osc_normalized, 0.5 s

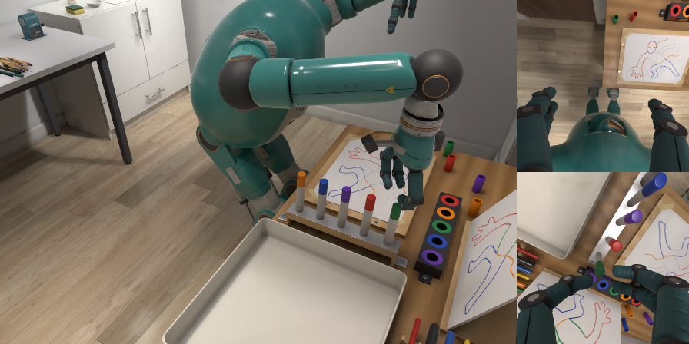R 527 -453 962, -4 6 -100, -57 82 7, 24, tips 0 -21 130, 12 20 131, -12 20 131. L 372 23 1128, 0 0 -100, 0 -100 0, 126, tips 0 75 145, 12 -74 147, -12 -74 147. Base. Camera 594 -1041 1424, -42 68 -60, 86 51 -1

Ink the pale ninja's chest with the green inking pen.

[0.030, -0.002, -0.011, -0.006, -0.002, 0.001, 0.62, 0.000, 0.000, 0.000, 0.000, 0.000, 0.000, 0.000, 0.000, 0.000, 0.000, 0.000, 0.000, 0.000, 0.000, 0.000, -1.00, 0.000, 0.000, 0.000, 0.000, 0.000, 0.000, 0.000, 0.000, 0.000, 0.000, 0.000, 0.000]
